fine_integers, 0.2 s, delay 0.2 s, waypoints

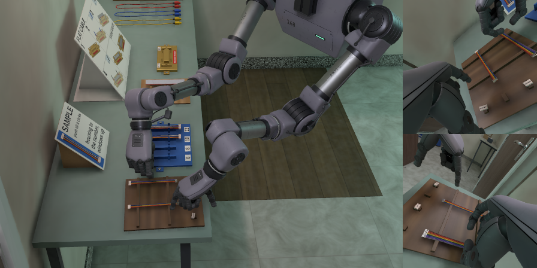R 660 -54 57, -11 8 -99, 71 70 -2, 8, tips 15 30 108, 22 63 110, 5 44 74, -11 40 66, -27 37 59. L 649 138 59, 1 6 -100, -87 50 2, 71, tips 15 12 123, 26 -105 124, 5 -44 74, -11 -40 66, -27 -38 59. Base. Camera 1290 949 1146, -50 -60 -62, -78 63 1
66019,-5409,5682,-11609,-27773,-526,774,1542,3045,10825,2228,6251,10987,500,4387,7374,-1131,4012,6586,-2696,3721,5935,64905,13754,5895,-15539,26845,738,7143,1542,1211,12284,2586,-10482,12433,500,-4383,7394,-1129,-3982,6568,-2704,-3756,5927,0,0,0

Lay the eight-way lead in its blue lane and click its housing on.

66068,-5616,5708,-11561,-27793,-546,743,1535,3079,10821,2237,6246,10988,500,4388,7384,-1158,4040,6490,-2723,3715,5945,64977,13579,5934,-15527,26806,765,7152,1500,1135,12296,2585,-10488,12430,500,-4384,7405,-1133,-3981,6578,-2711,-3754,5936,63,209,-4
